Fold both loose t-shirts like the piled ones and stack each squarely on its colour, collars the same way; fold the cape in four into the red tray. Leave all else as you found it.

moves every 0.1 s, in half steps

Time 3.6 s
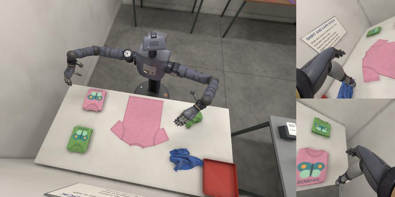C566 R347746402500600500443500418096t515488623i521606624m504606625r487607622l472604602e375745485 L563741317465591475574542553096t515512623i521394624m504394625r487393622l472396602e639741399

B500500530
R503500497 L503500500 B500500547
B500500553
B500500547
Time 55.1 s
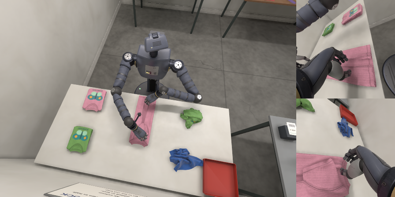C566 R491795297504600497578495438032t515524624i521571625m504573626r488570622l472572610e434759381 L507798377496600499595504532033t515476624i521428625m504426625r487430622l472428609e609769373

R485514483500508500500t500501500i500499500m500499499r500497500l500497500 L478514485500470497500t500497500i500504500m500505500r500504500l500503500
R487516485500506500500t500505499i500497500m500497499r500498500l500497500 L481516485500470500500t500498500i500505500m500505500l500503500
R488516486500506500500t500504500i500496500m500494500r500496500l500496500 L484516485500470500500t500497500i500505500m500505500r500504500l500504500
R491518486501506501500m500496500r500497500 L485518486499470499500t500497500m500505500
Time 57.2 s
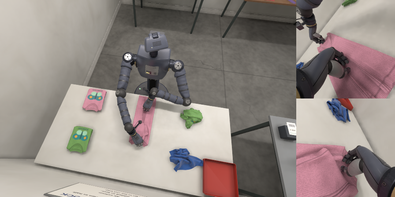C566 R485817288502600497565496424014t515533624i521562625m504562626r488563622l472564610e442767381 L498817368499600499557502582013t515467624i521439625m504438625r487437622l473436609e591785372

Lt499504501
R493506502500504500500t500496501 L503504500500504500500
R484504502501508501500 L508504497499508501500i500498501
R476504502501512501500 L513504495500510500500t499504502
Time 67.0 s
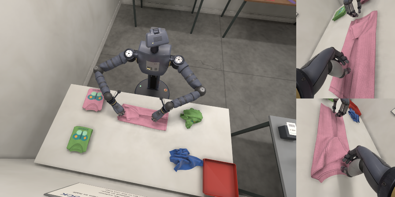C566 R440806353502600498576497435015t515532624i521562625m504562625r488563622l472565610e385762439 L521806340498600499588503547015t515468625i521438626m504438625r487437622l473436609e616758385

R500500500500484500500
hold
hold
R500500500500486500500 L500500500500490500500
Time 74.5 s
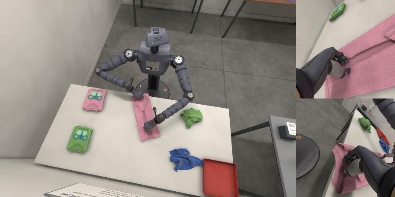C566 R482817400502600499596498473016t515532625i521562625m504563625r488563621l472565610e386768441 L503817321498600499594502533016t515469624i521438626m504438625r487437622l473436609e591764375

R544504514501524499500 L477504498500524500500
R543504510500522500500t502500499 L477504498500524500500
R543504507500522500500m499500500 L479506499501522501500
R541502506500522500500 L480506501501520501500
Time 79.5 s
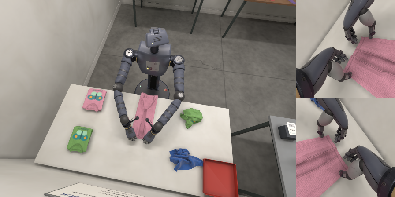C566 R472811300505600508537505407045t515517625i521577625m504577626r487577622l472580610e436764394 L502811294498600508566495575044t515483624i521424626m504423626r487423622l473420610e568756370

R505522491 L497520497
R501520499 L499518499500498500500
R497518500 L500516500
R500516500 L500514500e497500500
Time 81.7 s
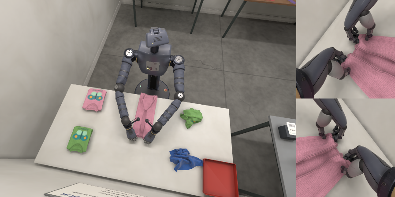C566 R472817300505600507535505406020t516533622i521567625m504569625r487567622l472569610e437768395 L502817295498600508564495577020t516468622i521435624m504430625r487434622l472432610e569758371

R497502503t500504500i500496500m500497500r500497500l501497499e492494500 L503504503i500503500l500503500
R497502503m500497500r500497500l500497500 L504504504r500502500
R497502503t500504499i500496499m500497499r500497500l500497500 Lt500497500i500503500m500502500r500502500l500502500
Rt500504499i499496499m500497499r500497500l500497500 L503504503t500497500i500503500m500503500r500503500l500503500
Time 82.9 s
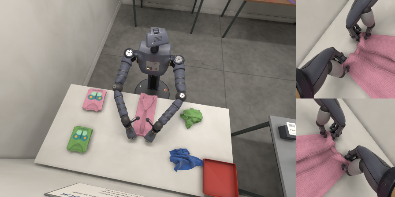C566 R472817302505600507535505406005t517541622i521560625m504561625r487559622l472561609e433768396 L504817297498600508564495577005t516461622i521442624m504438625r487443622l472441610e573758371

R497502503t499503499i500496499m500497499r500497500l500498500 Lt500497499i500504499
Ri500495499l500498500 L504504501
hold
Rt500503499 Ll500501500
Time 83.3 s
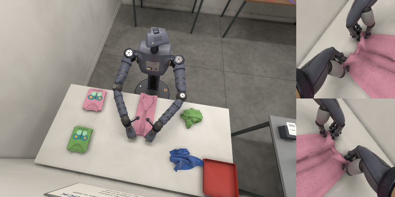C566 R471817303505600507535505406003t516541622i521559625m504560624r487556622l472558609e433768396 L504817297498600508564495577005t516460622i521442625m504439624r487443622l472442610e574758371

Rm500498500
Rl500499500
Rr500499500
R500500500t500504499 L503502500
R500492503499500499500i500495499 L503494503500500500500
R500484506496500499500m500498499 L503486506499500501500
R502478510496500499500r500499500l500499500 L502478510497500503500m500502500
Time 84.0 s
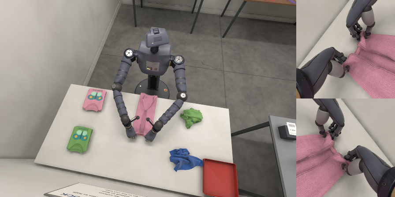C566 R471816303505600506535504406002t517541622i521559625m504559625r487555622l472557609e431768397 L504816298497600508564496577004t516460622i521443624m504439624r487443622l472442610e575758371

R503474514496500499500t500505498m500498499 L502474513494500503500
R503470517494500497500t500505499 L503470517494500503500t500497499
R505468521493500496500 L504468523495500506500r500501500
R505466527493500496500i499495498 L504466528495500506500t500496499
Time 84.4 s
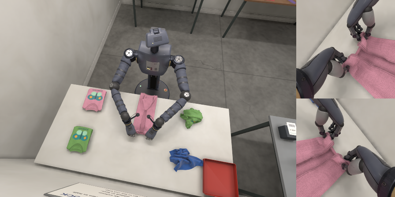C566 R472810307507600501535499406002t517542622i521559625m504558624r487555622l472556609e425768400 L505810301494600504564501577003t516460622i521443624m504440624r487444622l472442610e583755371

R507462534494500497500m500498500r500499500l501499500 L507464534495500506500
R507458539494500497500t500505498i500494498 L508460538496500504500i500503499e547474509
R507462539494500497500 L508462538496500504500i500504499m500501500l501501500
R504478525496500499500m500498499r500499500 L505476524
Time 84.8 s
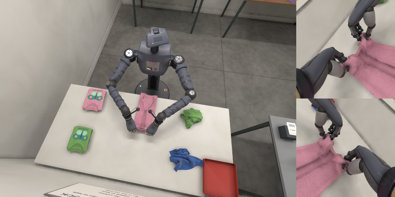C566 R474802314509600496535493406001t516542623i521558625m504558625r487554622l473556609e416768404 L506802309491600499563506577003t516460622i521443624m504440624r487444622l472442610e593751373

Lr500501500
L499500499t500496499
Lm500501500
hold
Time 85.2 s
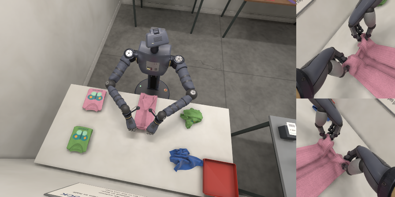C566 R474801315509599496535493406001t516541623i521558625m504557624r487553622l473555609e416768405 L506801310490600500563507577003t516460622i521443625m504441625r487445622l473443610e593750373

Ll500501500
R500498500 L501498501t500495499i499505499m500502499
R500498500 Lr500501500
hold
Lt500494498i500506498r500502500l500501500
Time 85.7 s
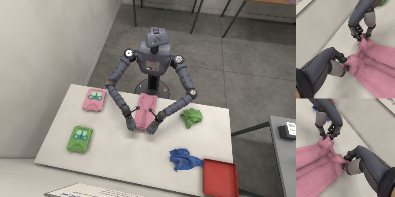C566 R474801315509599496535493406001t516541623i521558625m504557624r487553622l473555609e416768405 L506801310490600500563507577002t516460623i521443625m504442624r487446622l473444610e594750373

Lm501502500
hold
R503488514499500499500 L502488513499500501500
R505470535494500497500 L507470534494500503500
R506456549491500497500 L510454548492500506500l500501500
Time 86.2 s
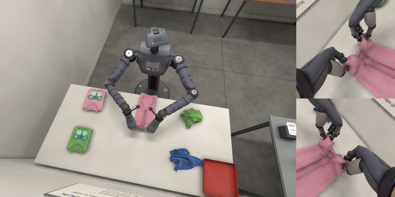C566 R474798318510599494535491407001t516541623i521558625m504557624r487553622l473555609e413768407 L507798313489599498563509577002t516460623i521443625m504442625r487447622l473445610e597749374

R509452552491500497500 L510452553492500506500
R510454551491500497500e468488522 L509454552495500506500
R509456549493500496500 L509456549495500506500
R507456551493500496500 L510456548495500506500
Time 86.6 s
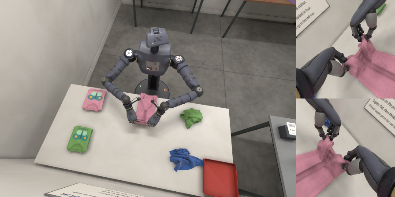C566 R476788329512598487534484407001t516541623i521558625m504557624r487553622l473555609e406766412 L509788324485598492562516576002t516460623i521443625m505442625r487447622l473446610e606746378

R507454551493500496500 L510454551493500507500
R509454549491498497500 L510454551493502507500
R509454549491498497500 L510454551493502504500e530482517
R509456549493500496500 L509456549493500504500e526480516
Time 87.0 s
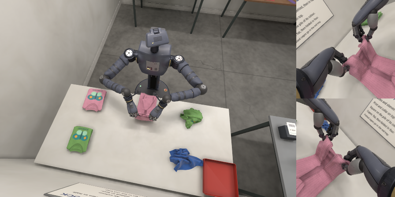C566 R478778340514597481534477409001t516542622i521558625m504557624r487553622l473555609e401764416 L511778334480597487562523575002t516460623i521443625m505442625r487447622l473446610e613743382

R507456551493500496500 L509454549495500506500e523484516
R509456549491500497500 L509456549495500506500e525482518
R509454549491500497500 L510456551495500506500e525486518
R507466537494500497500 L508466538496500504500e516492512
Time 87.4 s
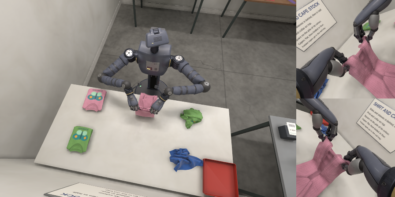C566 R480768350517595474533470411001t516542622i521558625m504557624r487553622l473555609e397762419 L513768345476595482561530574002t516460623i521443625m505442625r487447622l473446610e619739385

R503484517 Le506492505
hold
hold
hold
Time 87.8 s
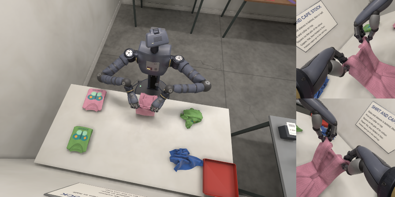C566 R480766352517595474533469411001t516542622i521558625m504557624r487553622l473555609e397761419 L513766347475595481560531574002t516460623i521443625m505442625r487447622l473446610e620738386

hold
hold
hold
R500500497 L500500497 B499500500
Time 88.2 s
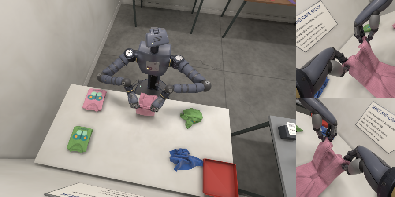C566 R480766352517595474533469411001t516542622i521558625m504557624r487553622l473555609e397761419 L513766347475595481560531574002t516460623i521443625m505442625r487447622l473446610e620738386

R498500496 L498500496 B498500500
R498500496 L498498496 B497500500
R498500493 L500498494 B496500500
R498500490 L498498490 B495500500
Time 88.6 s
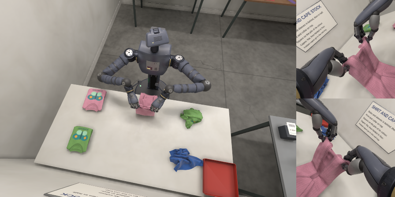C566 R480766352518595474533469411001t516542622i521558625m504557624r487553622l473555609e397761420 L513766347475595481560530574002t516460623i521443625m505442625r487447622l473446610e619738387

R497500489 L498500487 B494500500
R498498487 L498500487 B493500500
R500498486 L497500486 B492500500
R498498484 L497500483 B491500500
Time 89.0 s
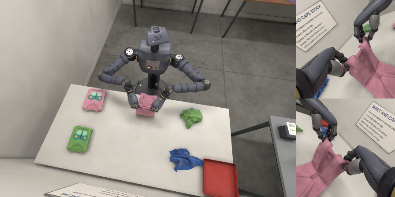C566 R480766352517595474533469411001t516542622i521558625m504557624r487553622l473555609e399761422 L513766347475595481560530574002t516460623i521443625m505442625r487447622l473446610e619739389

R495500482 L498500482 B491500500
R497500480 L497498480 B490500500
R496500477 L496498477 B489500500
R495498476 L496500477 B488500501
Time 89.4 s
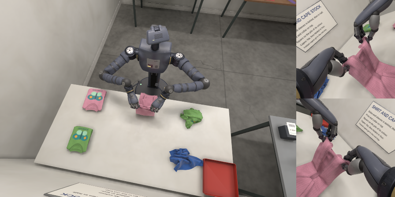C566 R480766352518595474533469411001t516542622i521558625m504557624r487553622l473555609e401761425 L513766347475595481560530574002t516460623i521443625m505442625r487447622l473446610e618739392

R495498476 L495500476 B487500501
R496500475 L495498473 B486500500
R496500475 L495498473 B486500500
R495498473 L496500472 B485500500
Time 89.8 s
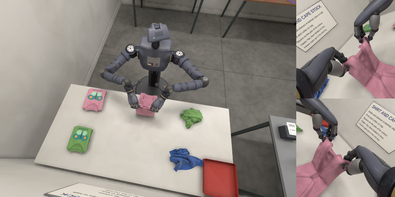C566 R481766352518595474533469411001t516542622i521558625m504557624r487553622l473555609e403761429 L513766347475595481560530574002t516460623i521443625m505442625r487447622l473446610e617739397

R493500469e508494491 L495500470 B485500500
R495500468e504492493 L495500470 B484500500
R496500469e510496490 L495500470 B484500500
R495500470e510498490 L496500469 B484500500
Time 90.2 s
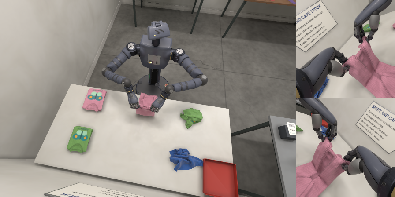C566 R481766352517595474533469411001t516542622i521558625m504557624r487553622l473555609e406760433 L513766347475595481560530574002t516460623i521443625m505442625r487447622l473446610e615740402

R493498469 L495498468 B483500501
R493500466 L493500466 B483500501
R495498468 L495498468497500500500 B483500500
R495498468 L495500468 B483500500
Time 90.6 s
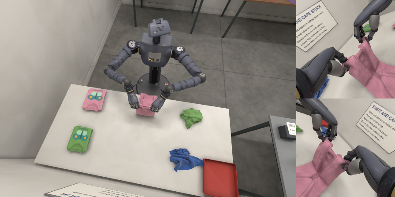C566 R481766352518595474533469411001t516542622i521558625m504557624r487553622l473555609e410759438 L513766347475595481560531574002t516460623i521443625m505442625r487447622l473446610e613740407

R493500466 L495500465 B482500500
R493500466 L493498466e483496492 B483500500
R495500468 L495498468e483494492 B483500500
R496500466 L495500468e479494491 B483500500
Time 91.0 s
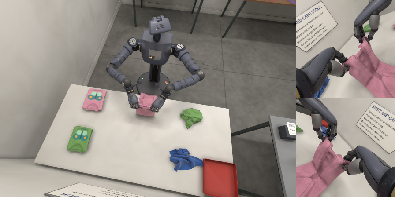C566 R481766352518595474534469411001t516542622i521558625m504557624r487553622l473555609e415758442 L513766347475595480560531573002t516460623i521443625m505442625r487447622l473446610e610739412

R493500466 L495502468 B483500501
R493498469 L495498468 B483500501
R493496469 L495496468 B483500500
R495500470 L495500470 B484500500
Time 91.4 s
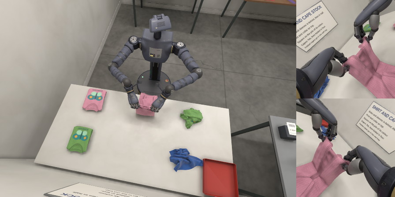C566 R481766352518595474534469411001t516542622i521558625m504557624r487553622l473555609e420758446 L514766347475595480560531574002t516460623i521443625m505442625r487447622l473446610e607739418

R495500470 L495500470 B485500500
R496500469 L496500469 B485500500
R496500472 L496500472 B485500500
R496498475 L496500475 B486500500
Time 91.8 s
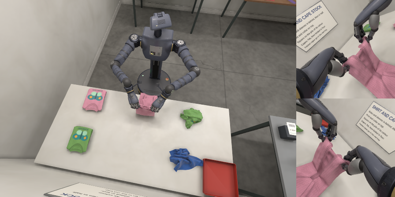C566 R481766352518595474534469411001t516542622i521558625m504557624r487553622l473555609e425757450 L514766347475595480560531574002t516460623i521443625m505442625r487447622l473446610e603740423

R495498476 L495498476 B487500500
R495500476 L496500475 B488500500
R496502477 L495500476 B488500501
R496500477 L496500477 B489500501
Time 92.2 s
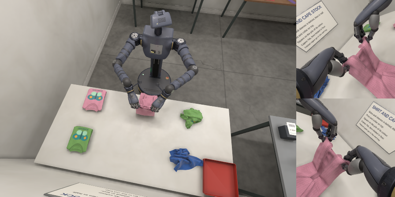C566 R481766352518595474534469411001t516542622i521558625m504557624r487553622l473555609e430755453 L514766347475595480560531574002t516460623i521443625m505442625r487447622l473446610e599741427

R497498480 L498498482 B490500500
R497498483 L499500483 B491500500
R497500483 L497500483 B491500500
R498500484 L497500486 B492500500
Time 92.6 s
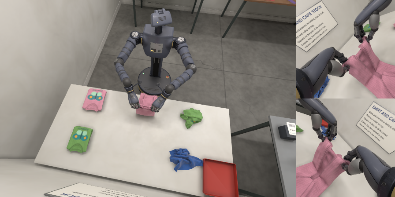C566 R481766352518595474534469411001t516542622i521558625m504557624r487553622l473555609e434754455 L514766347475595480560531574002t516460623i521443625m505442625r487447622l473446610e596741430

R498500487 L498500487 B493500500
R498500490 L498500490 B495500500
R500500492 L498500490 B496500500
R498500493 L498500493 B496500500
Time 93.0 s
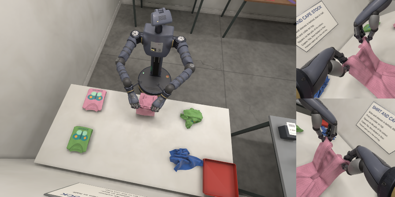C566 R481766352518595474534469411001t516542622i521558625m504557624r487553622l473555609e436753456 L514766347475595480560531574002t516460623i521443625m505442625r487447622l473446610e594741432

R498498496 L498500496
R499498499 B498500500
hold
L501500499
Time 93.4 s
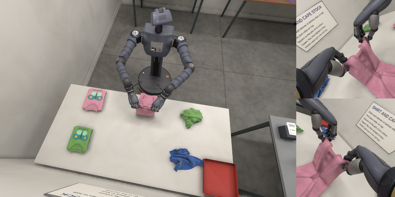C566 R481766353518595474534469411001t516542622i521558625m504557624r487553622l473555609e437753457 L514766347475595480560531574002t516460623i521443625m505442625r487447622l473446610e593741433

hold
hold
R502500504 L502500504
R502504521494500497500 L504504523494500503500
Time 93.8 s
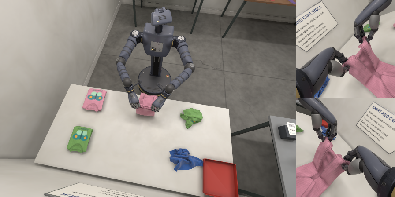C566 R482766353518595473534469411001t516542622i521558625m504557624r487553622l473555609e437753457 L514766348475595480560532574002t516460623i521443625m505442625r487447622l473446610e594741433

R504512542489500498500 L505512541490500507500
R504516554487502496500 L509516549489500509500
R507518554487502496500 L509518552489500509500
R507522551487500496500 L509522552490500507500
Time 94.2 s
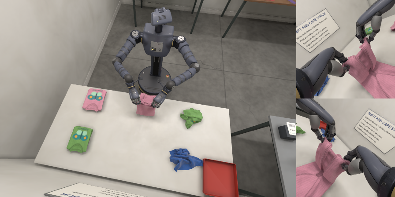C566 R483770364520591464532459414001t516542622i521558625m504557624r487553622l473555609e426762464 L516770358469591472557541571002t516460623i521443625m505442625r487447622l473446610e607745436

R509524549487500496500 L509526549490500507500
R507526548487500496500 L507526548490500507500
R507528548487500496500 L507526548489500509500e543528521
R507530548487502496500 L507530548487500507500e537536522
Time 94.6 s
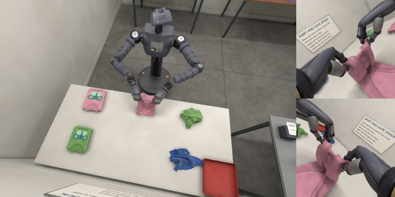C566 R484775374522586455530450419001t516542622i521558625m504557624r487553622l473555609e419771473 L517775368464586464555551567001t516460623i521444625m505442625r487447622l473446610e617751440

R509532549487502496500 L509534549489498506500
R510536548486502498500 L510538548489496506500
R508542546486504498500 L510540545487496507500
R508546544487504496500 L510544545487496507500
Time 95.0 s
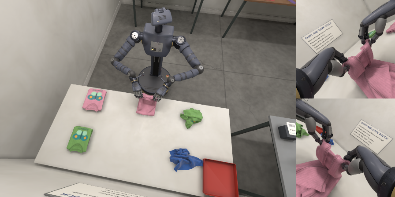C566 R486784384522581445527441424001t516542622i521558625m504557624r487553622l473555609e415782482 L519783378461581455550559563001t516459622i521444625m505442625r487447622l473446610e624763446

R508546544487502496500 L508546544487498507500
R508548544486502498500 L508548541487498507500
R508548541486504498500e506554552 L507548539487496507500
R508550538487504496500 L508550538487496507500
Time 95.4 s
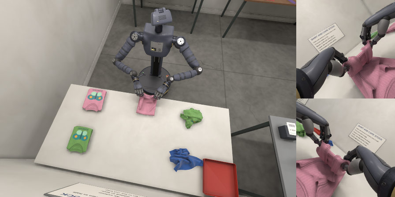C566 R488793392523574437523433430001t516542622i521558625m504557624r487553622l473555609e415794494 L521794387458574447545567559001t516459622i521444625m505442625r487447622l473446610e627778454

R507550534486504498500 L507550537487496507500
R507554534486504498500 L507552534487496507500
R507554534484504496500 L505554532486496509500e497568558
R507554531484504496500 L505556530486496509500
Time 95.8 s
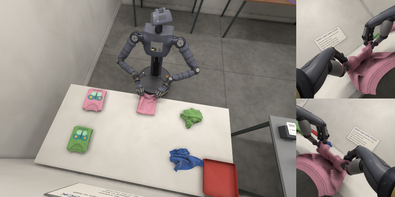C566 R489805399523566428520425437001t516542622i522558625m504557624r487553622l473555609e421807507 L522805394455566439539575553001t516459622i521444625m505442625r487447622l473446610e628793466

R505552527486504498500 L505554527487496507500
R502534516491504497500 L502534518
R502514504
L501500499
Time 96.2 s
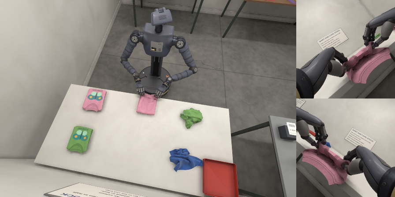C566 R490810402522561424517421441001t516542622i522558625m504557624r487553622l473555609e429815517 L522810397454562436536579550001t516459622i521444625m505442625r487447622l473446610e626802475

hold
hold
hold
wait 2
L500500500499500501500
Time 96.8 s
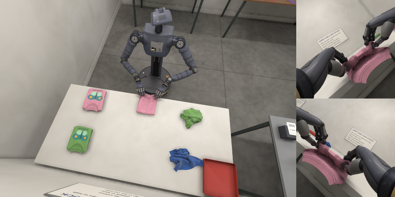C566 R490810402522562424517421441001t516542622i522558625m504557624r487553622l473555609e429815517 L523810397454562436536579550001t516459622i521444625m505442625r487447622l473446610e626802475

hold
hold
hold
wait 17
R500498500504500501500t500504499 L499498499506498497500l500499500
